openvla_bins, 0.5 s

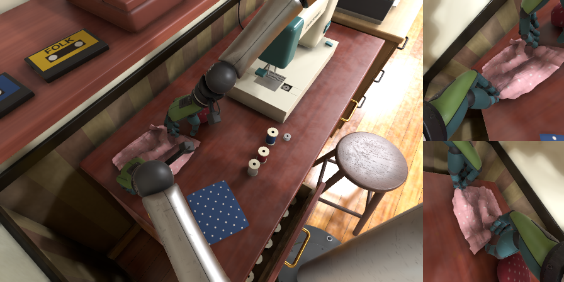R -80 -26 749, 1 56 83, -100 2 0, 33, tips 15 23 125, 21 71 125, 4 71 125, -12 71 122, -27 74 109. L -169 113 674, 2 56 83, 74 55 -39, 0, tips 13 -40 125, 22 -50 125, 5 -50 126, -13 -47 122, -28 -49 109. Camera 648, -2 -55 -83

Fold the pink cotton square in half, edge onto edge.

144 129 122 129 158 173 89 128 128 128 128 128 128 128 128 128 128 128 128 128 128 128 128 128 128 128 128 128 0 128 128 128 128 128 128 128 128 128 128 128 128 128 128 128
